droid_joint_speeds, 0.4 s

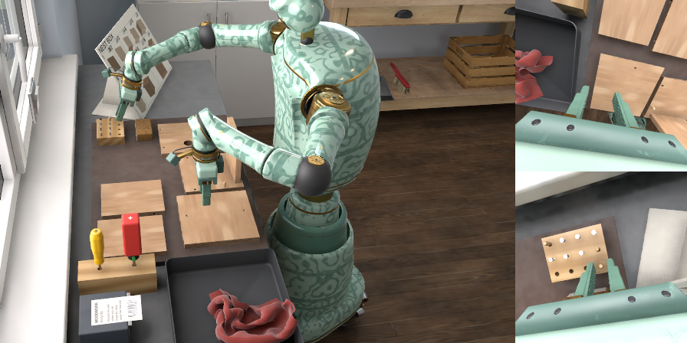R joints 82 43 -79 80 89 -82 62, 644 -280 69, 36 2 -93, 2 -100 -1, 22. L joints 110 72 -93 118 135 -116 85, 424 340 193, 0 0 -100, 0 -100 0, 44. Torso joints 277. Base. Camera 585 1600 1215, -18 -78 -59, -98 19 6

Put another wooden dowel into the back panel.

[-0.01, -0.01, 0.00, -0.01, -0.01, 0.02, -0.01, 0.80, 0.00, 0.00, 0.00, 0.00, 0.00, 0.00, 0.00, 0.60, 0.000, 0.000, 0.000, 0.000]
